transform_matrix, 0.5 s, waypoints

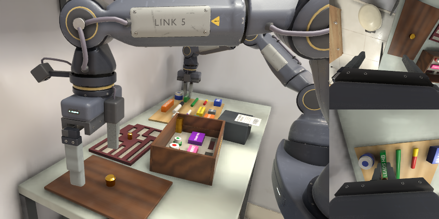R 552 -500 43, 0 0 -100, -100 9 0, 14. L 562 377 177, 0 0 -100, 0 -100 0, 110. Base. Camera 361 716 416, 23 -91 -35, -96 -26 5
right matrix: -0.086 -0.996 -0.001 0.552 -0.996 0.086 0.004 -0.500 -0.004 0.001 -1.000 0.043; gripper: 0.014
left matrix: 1.000 -0.001 -0.001 0.562 -0.001 -1.000 0.000 0.377 -0.001 0.000 -1.000 0.177; gripper: 0.110
base: 0.000 0.000 0.000

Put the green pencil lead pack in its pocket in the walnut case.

right matrix: -0.077 -0.997 -0.010 0.538 -0.997 0.077 -0.002 -0.456 0.003 0.010 -1.000 0.128; gripper: 0.011
left matrix: 1.000 -0.001 0.000 0.562 -0.001 -1.000 0.000 0.378 0.000 0.000 -1.000 0.177
